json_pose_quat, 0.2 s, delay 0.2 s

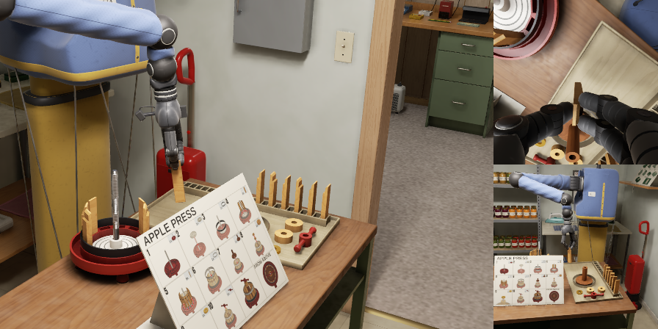R 624 -218 220, 11 8 -99, -70 71 -2, 3, tips 0 -13 176, 15 13 178, -15 13 177. Camera 1909 -1496 948, -58 72 -37, 77 64 5
{"arm": {"position": [0.624, -0.218, 0.220], "rotation": [0.066, -0.377, 0.924, 0.016], "gripper": 0.003, "thumb": [0.000, -0.013, 0.176], "index": [0.015, 0.013, 0.178], "middle": [-0.015, 0.013, 0.177]}}

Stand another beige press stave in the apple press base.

{"arm": {"position": [0.608, -0.327, 0.229], "rotation": [0.085, -0.189, 0.978, 0.010], "gripper": 0.000, "thumb": [0.000, -0.003, 0.172], "index": [0.015, 0.004, 0.174], "middle": [-0.015, 0.005, 0.174]}}
